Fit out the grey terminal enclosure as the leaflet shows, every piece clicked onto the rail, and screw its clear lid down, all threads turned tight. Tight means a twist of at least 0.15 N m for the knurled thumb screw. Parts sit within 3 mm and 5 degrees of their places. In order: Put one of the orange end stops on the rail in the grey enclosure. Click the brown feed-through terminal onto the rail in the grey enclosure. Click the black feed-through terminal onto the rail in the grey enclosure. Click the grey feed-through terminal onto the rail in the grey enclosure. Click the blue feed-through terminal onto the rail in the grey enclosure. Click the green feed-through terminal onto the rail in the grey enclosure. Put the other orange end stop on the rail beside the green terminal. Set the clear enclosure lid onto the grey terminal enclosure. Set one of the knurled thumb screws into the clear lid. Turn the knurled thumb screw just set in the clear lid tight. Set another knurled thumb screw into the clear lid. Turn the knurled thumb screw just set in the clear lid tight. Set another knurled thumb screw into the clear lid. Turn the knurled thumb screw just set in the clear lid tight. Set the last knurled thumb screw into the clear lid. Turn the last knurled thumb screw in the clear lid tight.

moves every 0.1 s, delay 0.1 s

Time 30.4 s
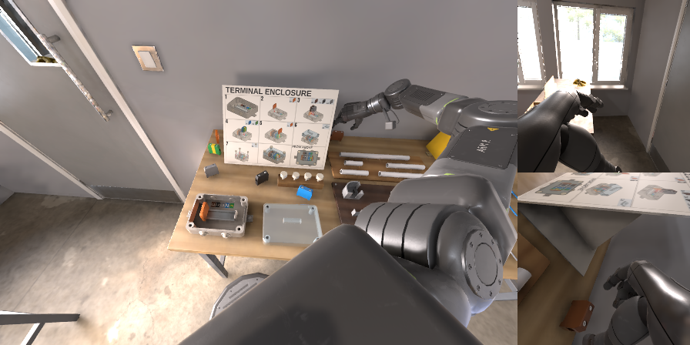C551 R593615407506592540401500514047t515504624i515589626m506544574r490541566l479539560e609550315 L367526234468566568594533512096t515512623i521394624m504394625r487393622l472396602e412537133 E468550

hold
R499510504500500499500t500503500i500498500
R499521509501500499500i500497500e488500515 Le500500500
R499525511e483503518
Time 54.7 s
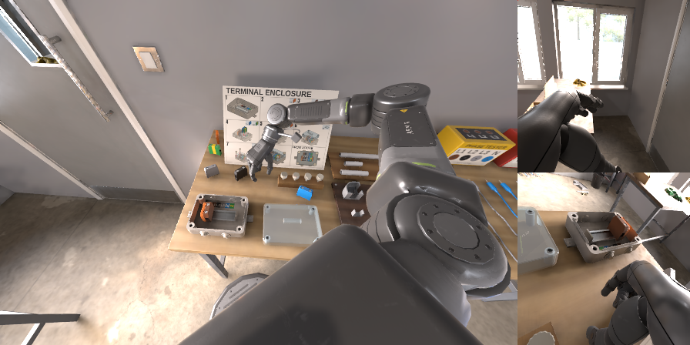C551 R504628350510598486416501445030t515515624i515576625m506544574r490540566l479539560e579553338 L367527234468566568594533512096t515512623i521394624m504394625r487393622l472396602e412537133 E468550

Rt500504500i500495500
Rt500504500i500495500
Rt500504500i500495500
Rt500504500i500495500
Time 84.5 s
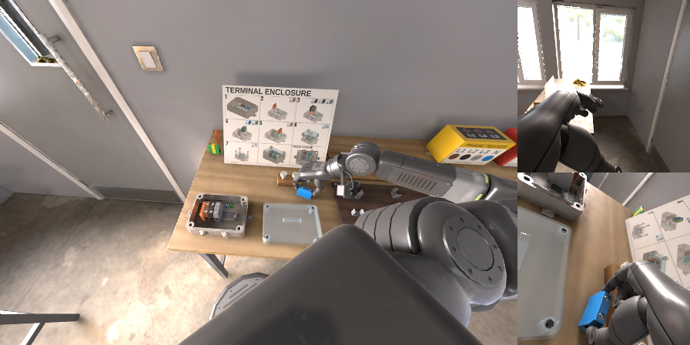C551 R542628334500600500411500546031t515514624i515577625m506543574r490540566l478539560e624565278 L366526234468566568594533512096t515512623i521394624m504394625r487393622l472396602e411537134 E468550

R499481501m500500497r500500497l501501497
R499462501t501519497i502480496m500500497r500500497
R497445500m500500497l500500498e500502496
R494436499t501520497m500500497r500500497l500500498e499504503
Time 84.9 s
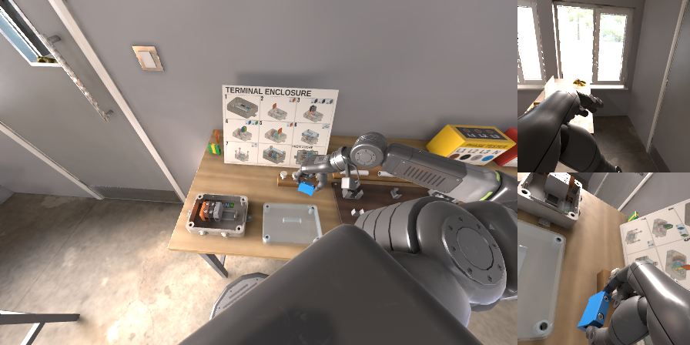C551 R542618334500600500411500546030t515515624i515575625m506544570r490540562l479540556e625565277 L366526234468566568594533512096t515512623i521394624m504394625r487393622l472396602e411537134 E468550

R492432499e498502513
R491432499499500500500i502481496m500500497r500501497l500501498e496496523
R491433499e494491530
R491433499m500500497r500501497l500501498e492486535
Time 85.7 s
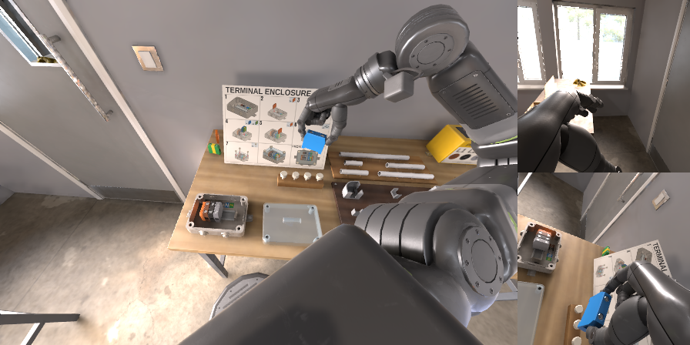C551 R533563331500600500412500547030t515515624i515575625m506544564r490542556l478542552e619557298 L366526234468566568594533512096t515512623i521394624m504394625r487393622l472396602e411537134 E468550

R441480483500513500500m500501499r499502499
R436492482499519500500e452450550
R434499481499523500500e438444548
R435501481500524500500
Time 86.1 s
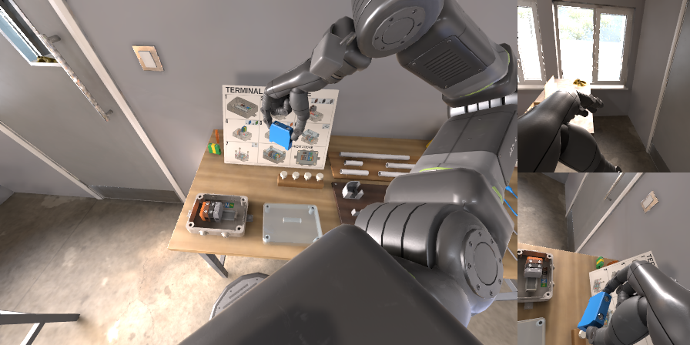C551 R510556324501600500423501564030t515515624i515575625m506545563r490543556l478542551e603539320 L366526234468566568594533512096t515512623i521394624m504394625r487393622l472396602e411537134 E468550

R437509481500524501500
R440520482500524501500
R453537486500523501500
R467552491500523501500e428490511
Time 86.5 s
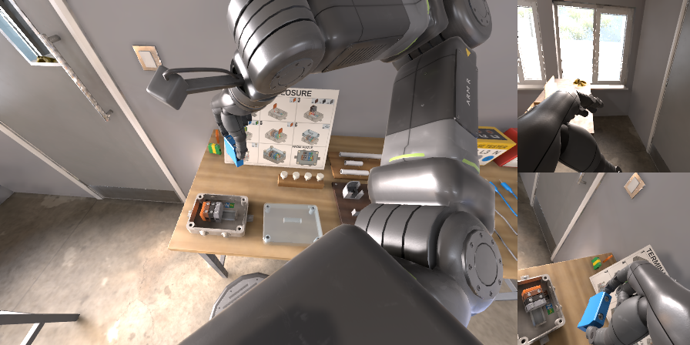C551 R485562316501600500449500586030t515515624i515575625m506545563r490543556l478542551e570518335 L367526234468566567594533512096t515512623i521394624m504394625r487393622l472396602e412537134 E468550

R481562495500523501500
R489565498500523501500
R493566499500523501500
R493564499500523500500e446532505
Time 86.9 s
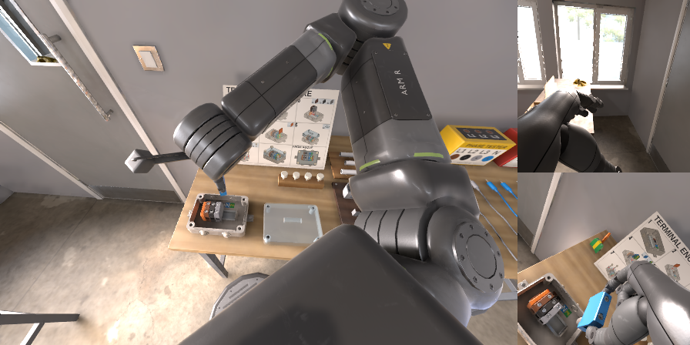C551 R477587313500600500479500598030t515515624i515575625m506545563r490543556l478542551e542519339 L367526234468566568594533512096t515512623i521394624m504394625r487393622l472396602e412537134 E468550

R493557499500520500500e454533502
R494547499500517500500e464532500
R498527500500510501500e481520499
R500510501
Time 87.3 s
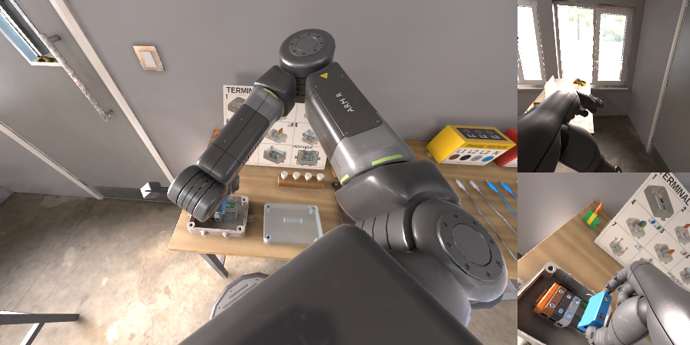C551 R474610312501600500506500600030t515515624i515575625m506545563r490543556l478542551e524533341 L367526234468566568594533512096t515512623i521394624m504394625r487393622l472396602e412537133 E468550

hold
R501498501500500500500
hold
R500504501
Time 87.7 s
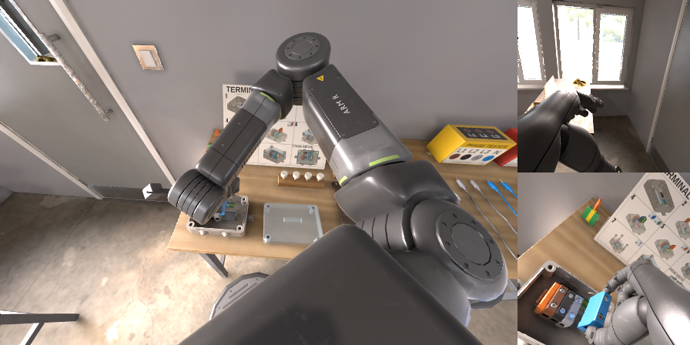C551 R474610313500600500507500600030t515515624i515575625m506545563r490543556l478542551e522534341 L367526234468566568594533512096t515512623i521394624m504394625r487393622l472396602e412537134 E468550

R500512501500500501500
R500518502
R500521503
R499521502
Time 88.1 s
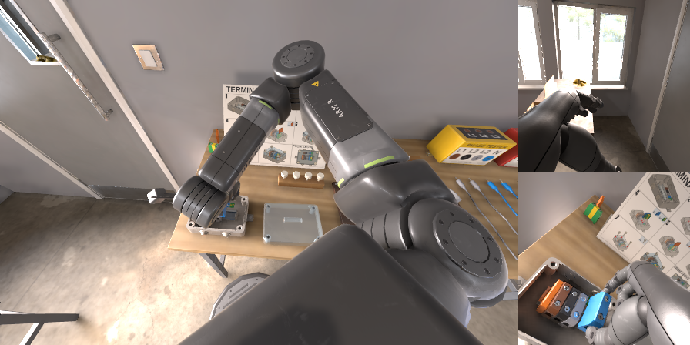C551 R474615313499600500507500600030t515515624i515575625m506545563r490543556l478542551e521537341 L367526234468566568594533512096t515512623i521394624m504394625r487393622l472396602e412537134 E468550

R498519502
R497515502t500520497
R498511501
R499507500
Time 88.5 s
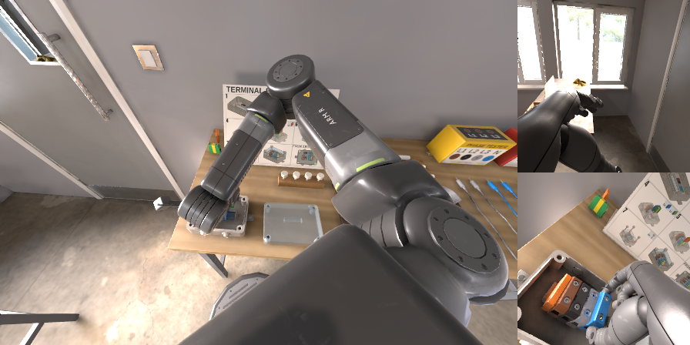C551 R473623313499600500507500600030t514515624i515575625m506545563r490543556l478542551e519543341 L367526234468566568594533512096t515512623i521394624m504394625r487393622l472396602e412537133 E468550

R500504499
R500503499
R500502500e497497499
Re498499499
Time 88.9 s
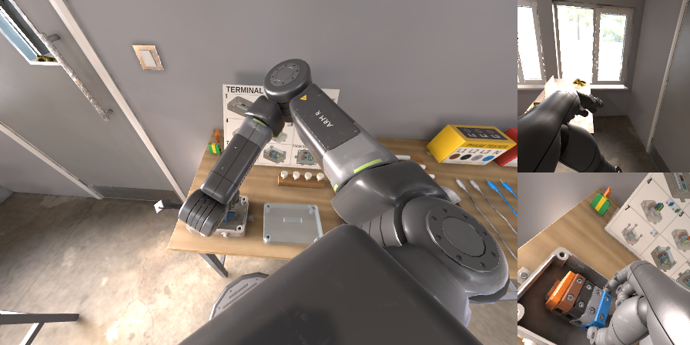C551 R473625313499600500507500600030t513515624i515575625m506545563r490543556l478542551e518545341 L367526234468566568594533512096t515512623i521394624m504394625r487393622l472396602e412537133 E468550

R500501501
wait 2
R500502501t504528494i504472493
R500503501t505531492i505469491
R500506501t505533492i505468490
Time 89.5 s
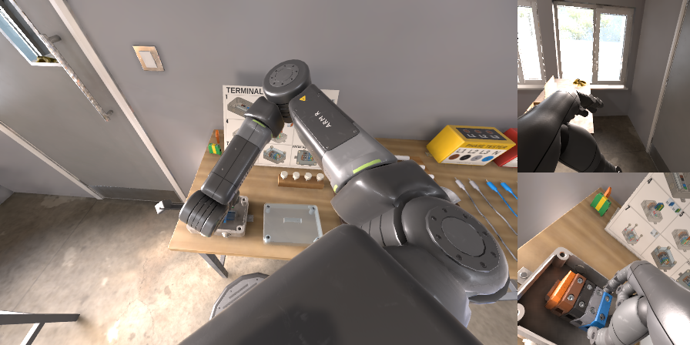C551 R473626313499600501507500600030t513515624i515575625m506545563r490543556l478542551e517545341 L367526234468566568594533512096t515512623i521394624m504394625r487393622l472396602e412537133 E468550

R500509501i504467490
R499512502
R499515502
R500514501
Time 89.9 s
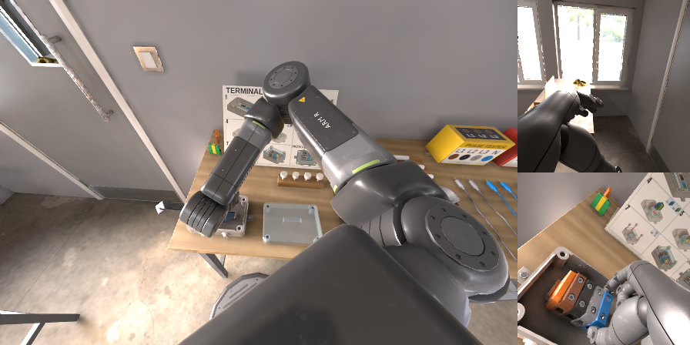C551 R472626314499600501507499600029t513516624i514575625m506545563r490543556l478542551e517546341 L367526234468566568594533512096t515512623i521394624m504394625r487393622l472396602e412537134 E468550

hold
hold
R502505501
R502501501
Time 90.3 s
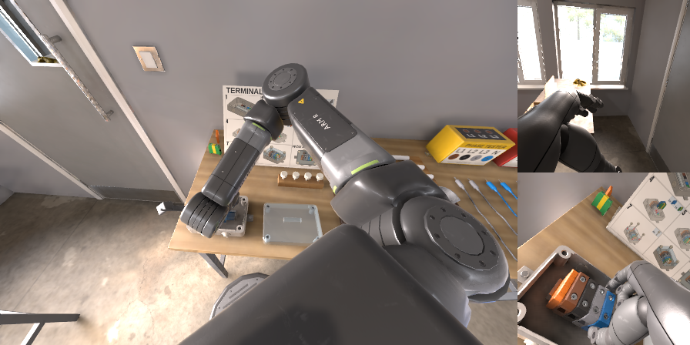C551 R472627313499600501507499600029t512516624i514575625m506545563r490543556l478542551e517547341 L367526234468566568594533512096t515512623i521394624m504394625r487393622l472396602e411537134 E468550

R502498501
R502495500e501494501
R502495500e500494500
Rt503534491i505468490
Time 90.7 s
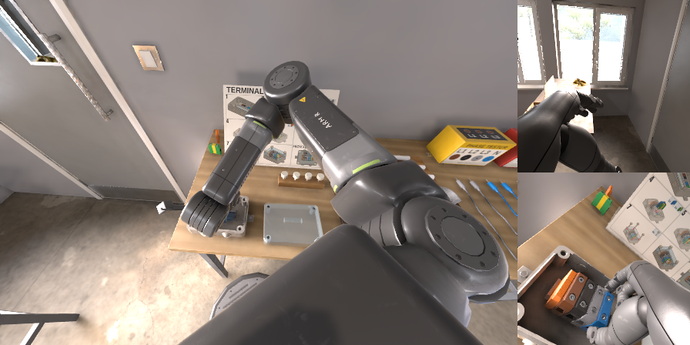C551 R473626313499600500507500600030t514515625i514575625m506545563r490543556l478542551e518545340 L367526234468566568594533512096t515512623i521394624m504394625r487393622l472396602e412537133 E468550

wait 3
Rt501517497i501483496
R501497501t499500500i499500500
Rt500499500i500501500
R501498500t500499500i500501500
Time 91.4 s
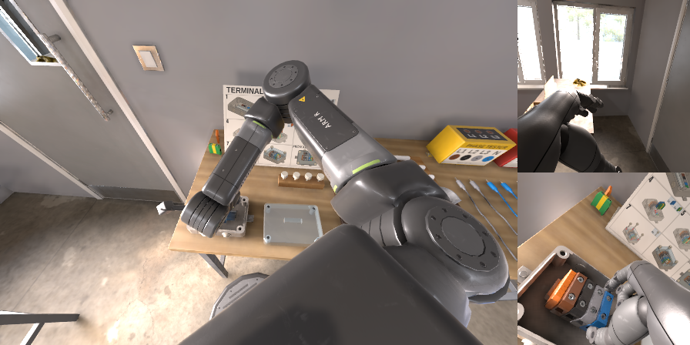C551 R473626313499600500507500600032t514514625i515576626m506545563r490543556l478542551e518545340 L367526234468566568594533512096t515512623i521394624m504394625r487393622l472396602e412537133 E468550

Rt500499500i500502500
R501497501t500498500i500502500
R501482501t500493500i500508500m500499504r500498504l501498502
R500467505499498500500t501494500i500509500m500500506l500499503
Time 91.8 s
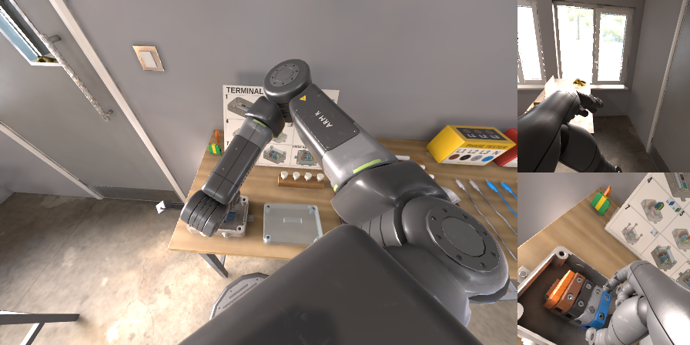C551 R473625313499600500507500600035t514512625i515579626m506545563r490543556l478542551e518545341 L367526234468566568594533512096t515512623i521394624m504394625r487393622l472396602e412537133 E468550

R493463523498487498500i500506500m500500506r500498507l501498505
R487468544497474496500t501499500m500500506r500500504l500499504e547466505
R483478559496467495500m500499505r500500504
R481487565497465494500t500501500m500499504l500500502
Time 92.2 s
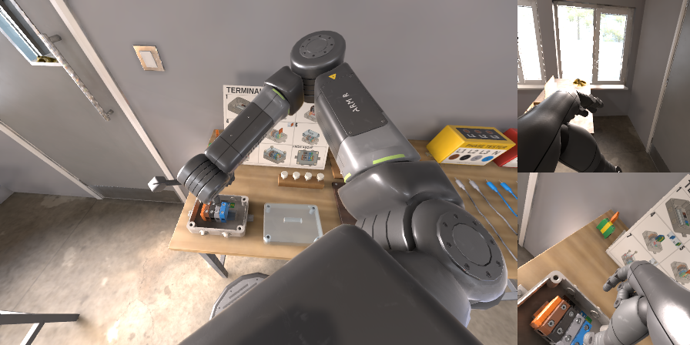C551 R470611324503600498483503599044t515507625i515586626m506545571r490541562l478540556e530534343 L367526234468566568594533512096t515512623i521394624m504394625r487393622l472396602e412537134 E468550

R480494567498465494500r500500502e532499502
R479497566499465494500r500500502l501500502e520500501
R479499564500465494500m500500501e507504501
R480502563501466494500r500499501e498508502
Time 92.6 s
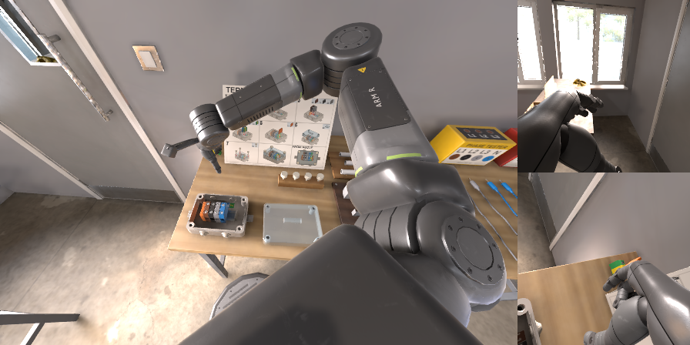C551 R461608350514599499439510579042t515508625i515586626m506544574r490541565l478539559e544531343 L367526234468566568594533512096t515512623i521394624m504394625r487393622l472396602e412537133 E468550

R482505559501468494500r500499501
R483508557502469495500
R484511553503470496500
R485512549503472496500
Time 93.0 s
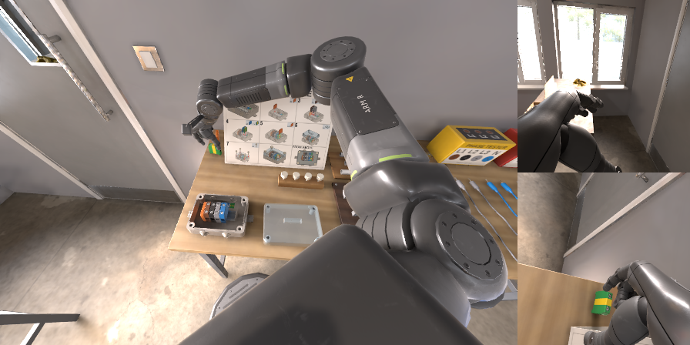C551 R454610375521597509412515544042t515508625i515586626m506544574r490540566l479539559e540536344 L367526234468566568594533512096t515512623i521394624m504394625r487393622l472396602e412537133 E468550

R489510534502480497500
R495506516
hold
hold
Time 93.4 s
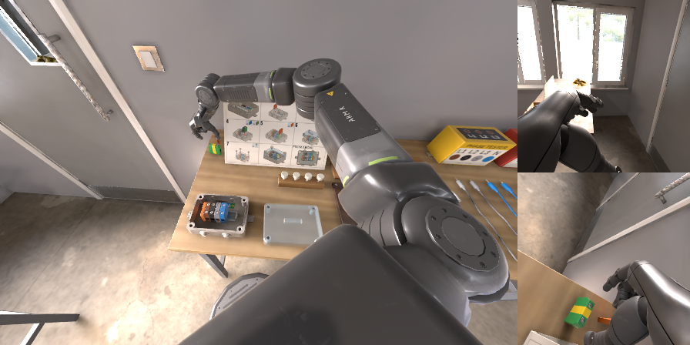C551 R451613386522596515404518524042t515508625i515586626m506544574r490540566l479539559e533545344 L367527234468566568594533512096t515512623i521394624m504394625r487393622l472396602e412537133 E468550

hold
hold
hold
R501501500500499500500
R502501500
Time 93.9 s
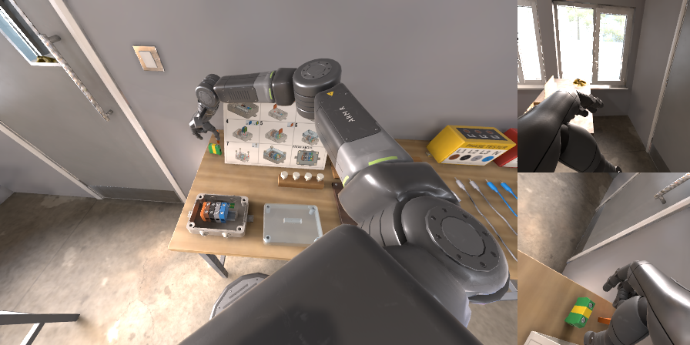C551 R451613386522596516404518524042t515508625i515586626m506544574r490540566l479539559e533545344 L367526234468566568594533512096t515512623i521394624m504394625r487393622l472396602e412537133 E468550

R502500500
hold
hold
R501502501
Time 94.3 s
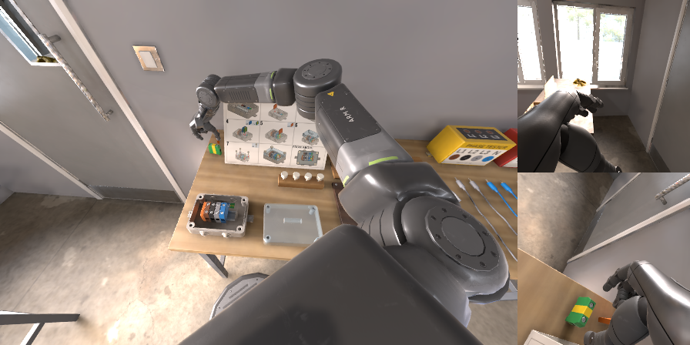C551 R451613386522596516404518523042t515508625i515586626m506544574r490540566l479539559e533545344 L367526234468566568594533512096t515512623i521394624m504394625r487393622l472396602e412537133 E468550

R502513503500501500500
R503524506e495510500
R503529507
R503526506
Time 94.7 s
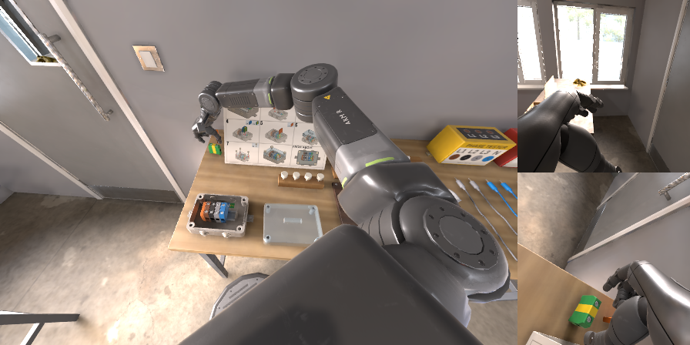C551 R452620388522596516405518524042t515508625i515586626m506544574r490540566l479539559e532547344 L367526234468566568594533512096t515512623i521394624m504394625r487393622l472396602e412537133 E468550

R503521504
R503514503
R502507502
hold
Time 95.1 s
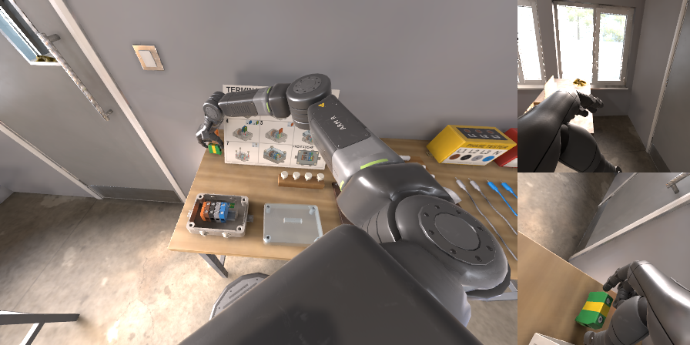C551 R452628389522596516405518524042t515508625i515586626m506544574r490540566l479539559e531552344 L367526233468566568594533512096t515512623i521394624m504394625r487393622l472396602e412537133 E468550

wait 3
Rt500501500i500498500
Rt500503500i500496500
hold
Rt500503500i500496500
Rt500503500i500496500
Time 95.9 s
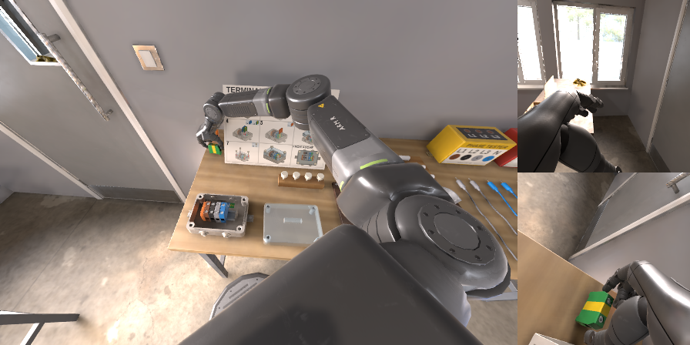C551 R452628389522596516404518524039t515510625i515583626m506544574r490540566l479539559e531553344 L367526234468566568594533512096t515512623i521394624m504394625r487393622l472396602e412537133 E468550

Rt500503500i500496500
Rt500503500i500495500
Rt500503500i500495500
Rt500504500i500494500
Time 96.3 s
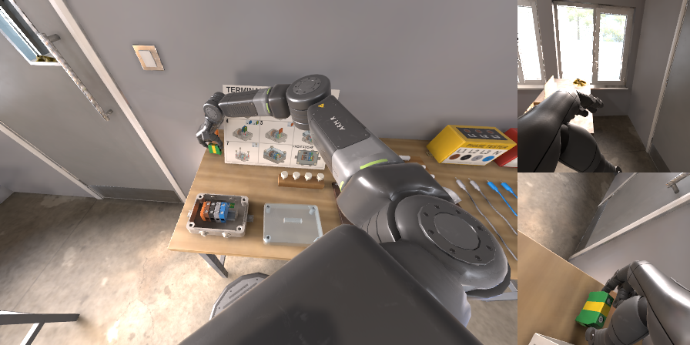C551 R452628389522596516404518524033t515513625i515579626m506544574r490540566l479539559e531553344 L367526234468566568594533512096t515512623i521394624m504394625r487393622l472396602e412537133 E468550

Ri500496499
Rt501511499i501490498m500500497r500500498l500500498
Rt502518497i502483496r500500497
R501497500t502520497i502482497m500500497l501500497
R499485498t501521496i502481496m500500497r500500497
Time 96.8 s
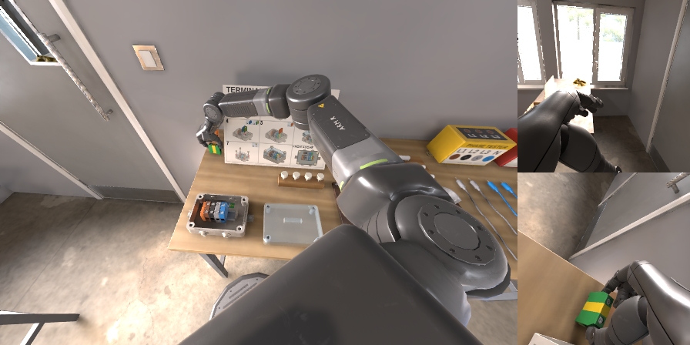C551 R452628389522596516405518524031t515514625i515576625m506544572r490540564l478540558e531553344 L367526234468566568594533512096t515512623i521394624m504394625r487393622l472396602e412537133 E468550

R499471493500502500500m500500497r500500497l501501498
R503462481500510500500t501520497i502480496m500500497l500500498
R510461467500520500500t501519497m500500497r500500497l500500498e516458499
R516467455500526500500e517454496
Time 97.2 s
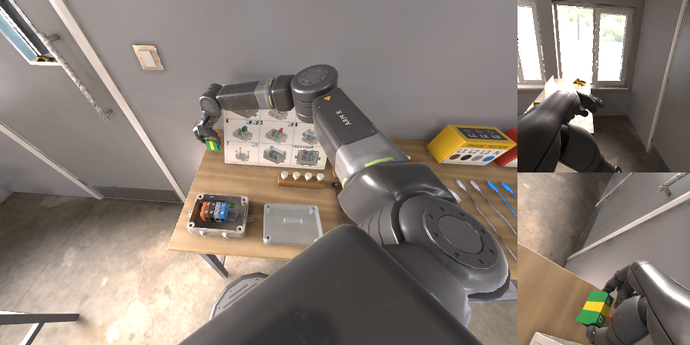C551 R452618385523596515406518529030t515515624i515576625m506544569r490540561l479540555e534546344 L367526233468566568594533512096t515512623i521394624m504394625r487393622l472396602e412537133 E468550

R520476449500529500500m500500497r500501497l500501498
R521485445500530500500
R521489445500531500500m500500497r500501498l500501498
R521494445499531500500e496481494
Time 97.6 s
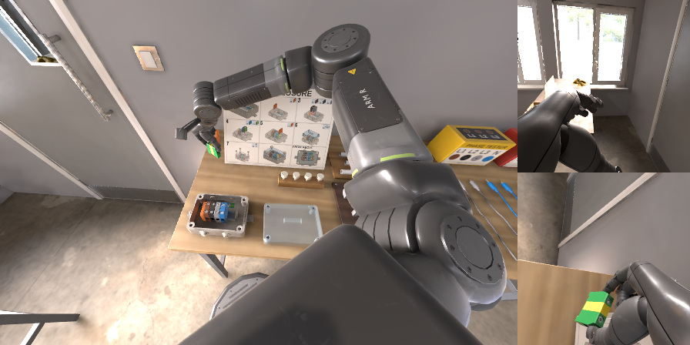C551 R459608365526596506424517563030t515515624i515576625m506544565r490541558l478541553e540530343 L367526234468566568594533512096t515512623i521394624m504394625r487393622l472396602e412537133 E468550

R522498444499531499500e489484494
R522500443499530499500m500501499r500501499l500501499e484487494
R521502443499530499500e479491494
R521505444499530499500e475495494
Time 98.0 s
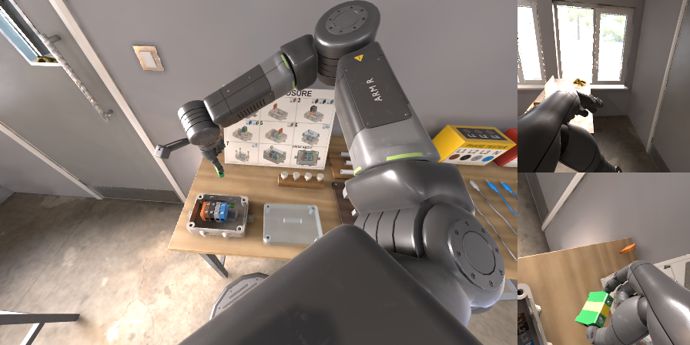C551 R468606341525597494457516589030t515515624i515576625m506544563r490541557l478541551e537524341 L367526234468566568594533512096t515512623i521394624m504394625r487393622l472396602e412537133 E468550

R521508446499529499500r499502499e473500495
R519509452499526499500e473503495
R516510459499523499500e475505496
R510507476499514499500e483504497
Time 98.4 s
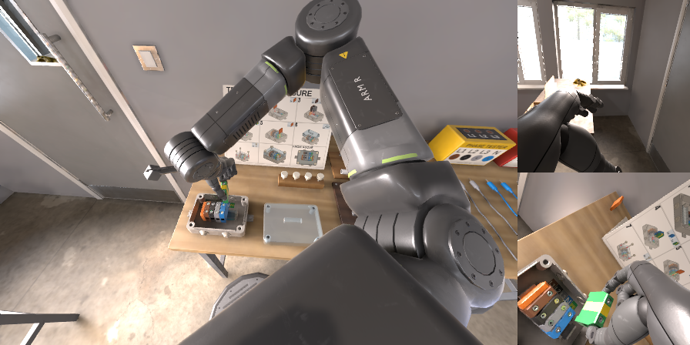C551 R476608319521597485495516599030t515515624i515576625m506545563r490543556l478542551e528522339 L367526234468566568594533512096t515512623i521394624m504394625r487393622l472396602e412537133 E468550

R504503491
hold
hold
hold
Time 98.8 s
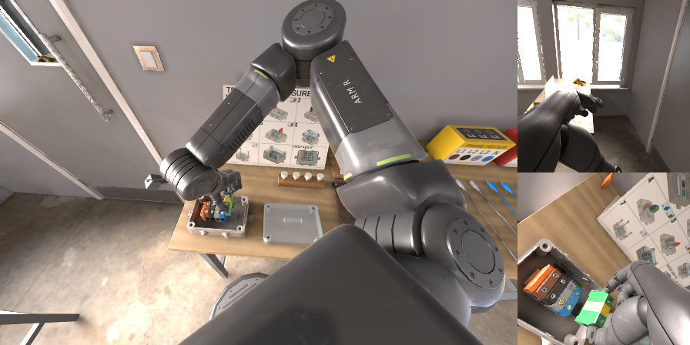C551 R479611313519596482507517598030t515515624i515576625m506545563r489543556l478542551e524523338 L367526234468566568594533512096t515512623i521394624m504394625r487393622l472396602e412537134 E468550

R499508501499501500500
R499517502
R499522502
R498521502
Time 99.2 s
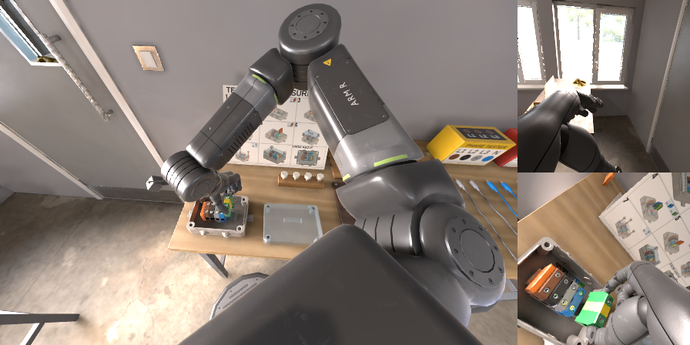C551 R478614313519596481508518598030t515515624i515576625m506545563r489543556l478542551e522526338 L367526234468566568594533512096t515512623i521394624m504394625r487393622l472396602e412537134 E468550

R498520502
R498518502
R499514502
R499509501
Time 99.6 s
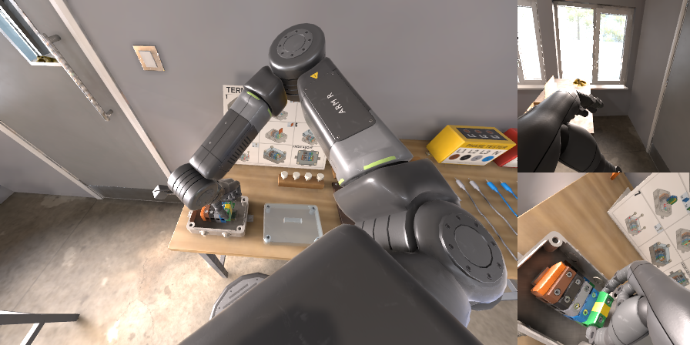C551 R477622313519596481508518598030t515515624i515576625m506545563r489543556l478542551e519532339 L367526234468566568594533512096t515512623i521394624m504394625r487393622l472396602e412537133 E468550

R499505499500500501500
R499503498
R499502499
R499502500
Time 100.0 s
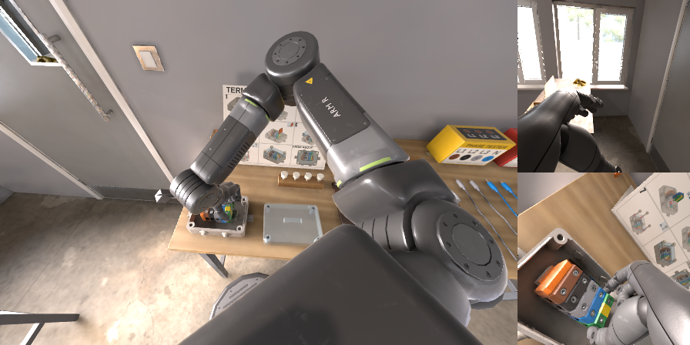C551 R477625313519596481508517598030t513515624i515576625m506545563r489543556l478542551e518534339 L367526234468566568594533512096t515512623i521394624m504394625r487393622l472396602e412537133 E468550

hold
hold
R500502501t505528494i504472493
R500504501t505531492i504468491
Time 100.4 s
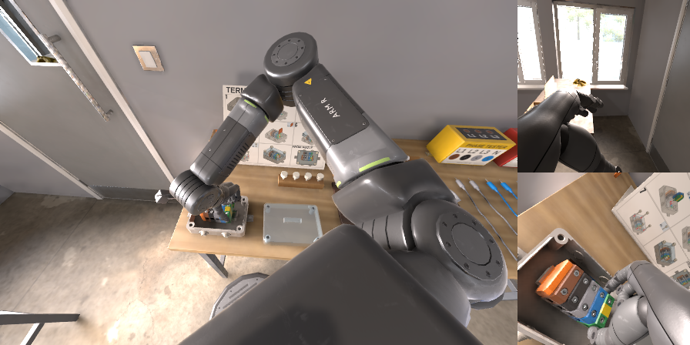C551 R476626313519596482508517598030t513515624i515576625m506545563r489543556l478542551e518534339 L367526234468566568594533512096t515512623i521394624m504394625r487393622l472396602e412537133 E468550

R500506501t506533491i505467490
R500509501
R500513501
R499515500t505533492
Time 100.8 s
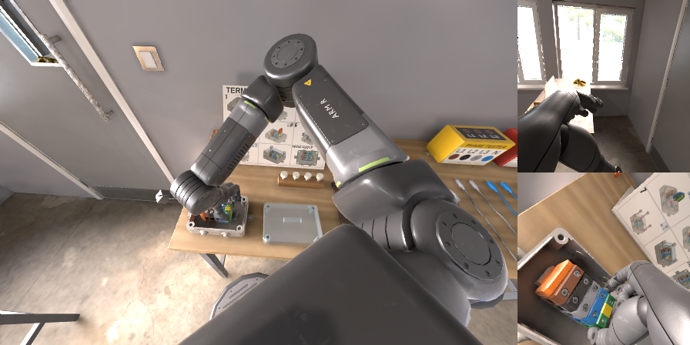C551 R476626314519597482508517598030t513515624i516575625m506545563r489543556l478542551e517535340 L367526234468566568594533512096t515512623i521394624m504394625r487393622l472396602e412537134 E468550

R499514500
hold
hold
hold
R501505500e498500499
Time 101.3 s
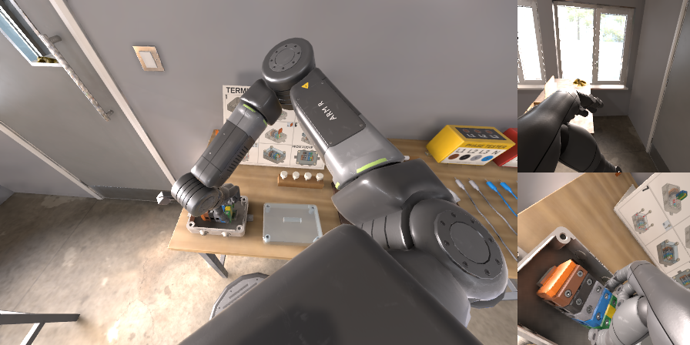C551 R476628314519597482509516598030t511514624i516574625m506545563r489543556l478542551e517536340 L367526234468566568594533512096t515512623i521394624m504394625r487393622l472396602e411537134 E468550

R502501499
R502498499
R502496500
R501496500
